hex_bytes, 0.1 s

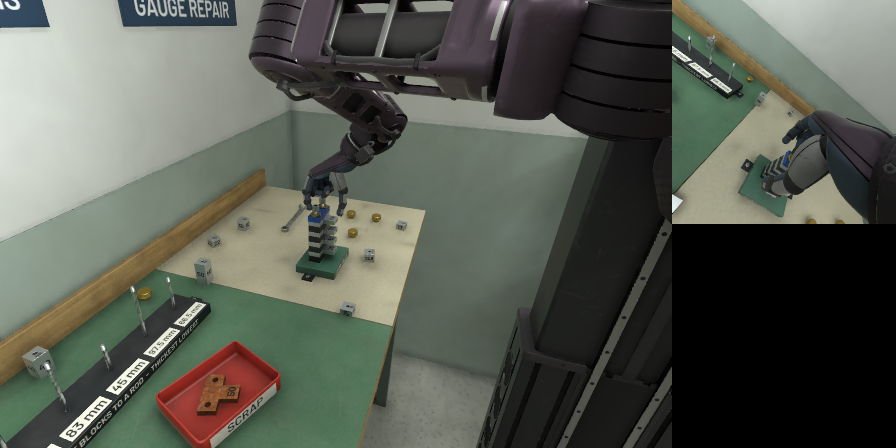R -15 321 669, -3 100 -8, -94 0 35, 33, tips 13 8 104, 12 71 105, 5 37 62, -9 34 55, -18 33 50. Base. Camera 1344, 1 47 88, 100 -2 0

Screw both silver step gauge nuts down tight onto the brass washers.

8058027FD7FB8027F5951800800800800800800800800800800800800800800800800800800
